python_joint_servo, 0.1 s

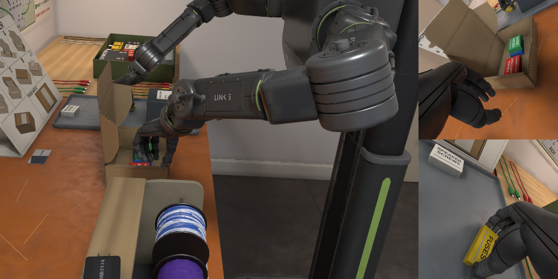R joints 85 56 -122 90 40 -50 99, 555 -384 17, 0 0 -100, 83 -56 0, 60, tips 13 -1 105, 18 70 106, 3 72 105, -10 72 102, -23 69 92. L joints 103 74 -126 130 67 -28 14, 413 192 130, 5 -7 -100, -64 77 -9, 20, tips 12 -23 104, 18 -55 105, 3 -56 105, -11 -56 102, -23 -58 91. Torso joints 699. Base. Camera 393 1016 563, -8 -90 -42, -99 5 9
right.servo_j([1.487, 0.986, -2.128, 1.572, 0.690, -0.878, 1.734])
right.gripper.move(0.060)
right.move_thumb(0.013, -0.001, 0.105)
right.move_index(0.018, 0.070, 0.106)
right.move_middle(0.003, 0.072, 0.105)
right.move_ring(-0.010, 0.072, 0.102)
right.move_little(-0.023, 0.069, 0.092)
left.servo_j([1.797, 1.289, -2.202, 2.267, 1.174, -0.492, 0.243])
left.gripper.move(0.020)
left.move_thumb(0.012, -0.023, 0.104)
left.move_index(0.018, -0.055, 0.105)
left.move_middle(0.003, -0.056, 0.105)
left.move_ring(-0.011, -0.056, 0.102)
left.move_little(-0.023, -0.058, 0.091)
torso.move(0.699)
base.move(0.000, 0.000, 0.000)

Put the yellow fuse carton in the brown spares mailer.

right.servo_j([1.510, 1.002, -2.124, 1.599, 0.704, -0.898, 1.716])
right.gripper.move(0.041)
right.move_thumb(0.013, 0.013, 0.105)
right.move_index(0.018, 0.065, 0.105)
right.move_middle(0.003, 0.069, 0.105)
right.move_ring(-0.010, 0.071, 0.102)
right.move_little(-0.023, 0.068, 0.091)
left.servo_j([1.793, 1.288, -2.202, 2.266, 1.168, -0.489, 0.246])
left.move_thumb(0.012, -0.024, 0.104)
left.move_index(0.018, -0.056, 0.105)
left.move_little(-0.023, -0.057, 0.091)
torso.move(0.700)
